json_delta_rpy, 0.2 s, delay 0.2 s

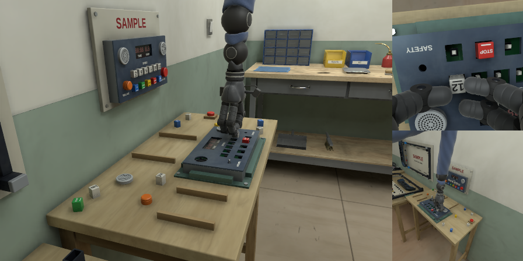R 171 -752 53, 4 2 -100, 100 8 4, 10, tips 0 -18 159, 15 17 160, -15 13 159. Base. Camera 1023 -329 404, -78 -53 -34, -55 83 -2

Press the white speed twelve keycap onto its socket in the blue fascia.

{"arm": {"position": {"x": 6.9, "y": 3.3, "z": 6.5}, "rotation": {"roll": 0.3, "pitch": -2.5, "yaw": 0.0}, "grip": 0.11, "thumb": {"thumb_x": 0.0, "thumb_y": -2.4, "thumb_z": 0.0}, "index": {"index_x": 0.0, "index_y": 3.5, "index_z": 0.0}, "middle": {"middle_x": 0.0, "middle_y": 4.2, "middle_z": 0.1}}}
